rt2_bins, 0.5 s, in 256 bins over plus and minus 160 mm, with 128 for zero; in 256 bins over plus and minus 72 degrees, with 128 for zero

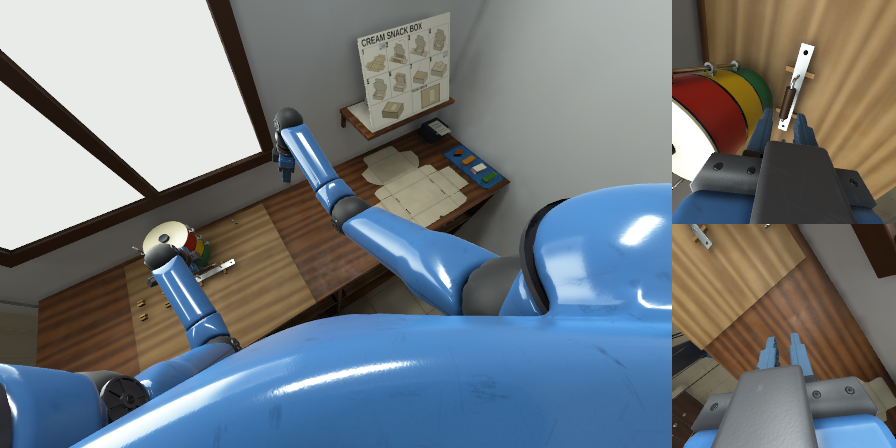R 669 15 317, 6 21 -98, 98 -20 1, 20. L 488 408 138, 25 9 -96, -90 -33 -27, 32. Base. Camera 94 -17 933, 48 -13 -87, -25 -97 0

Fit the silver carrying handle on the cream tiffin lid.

0 128 128 128 128 128 128 201 128 127 107 129 126 123 167 128 128 128
